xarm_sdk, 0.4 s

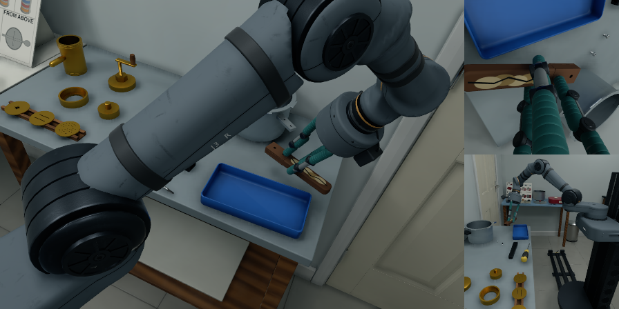R 613 -201 90, 19 42 -89, -64 74 21, 32. Base. Camera 66 -242 592, 68 23 -69, 41 -91 10
arm.set_servo_cartesian([613.1, -200.9, 90.2, 166.5, 23.8, -144.9])
arm.set_gripper_position(212)
base.move(0.0, 0.0, 0.0)

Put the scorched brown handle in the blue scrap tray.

arm.set_servo_cartesian([545.8, -156.6, 72.0, 165.3, 23.7, -128.7])
arm.set_gripper_position(148)
